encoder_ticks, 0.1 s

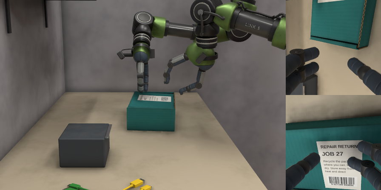R joints -8 8 90 49 -91 102, 500 -53 112, -3 16 -99, 2 -99 -16, 44, tips 0 -27 145, 12 42 147, -12 27 147. L joints -23 -21 127 9 -105 21, 383 89 156, 61 -16 -78, -79 -3 -61, 39, tips 0 29 145, 12 -28 146, -12 -27 146. Torso joints 738. Base. Camera 380 1118 363, 10 -97 -23, -99 -10 0
1953,2136,3071,2603,1016,3204,44,0,-27,145,12,42,147,-12,27,147,1784,1811,3489,2147,858,2289,39,0,29,145,12,-28,146,-12,-27,146,738,0,0,2048

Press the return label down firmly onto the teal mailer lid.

1907,2136,3069,2495,1040,3226,37,0,-27,145,12,27,146,-12,27,147,1907,1776,3520,2160,874,2137,39,0,29,145,12,-27,146,-12,-28,146,738,0,0,2048
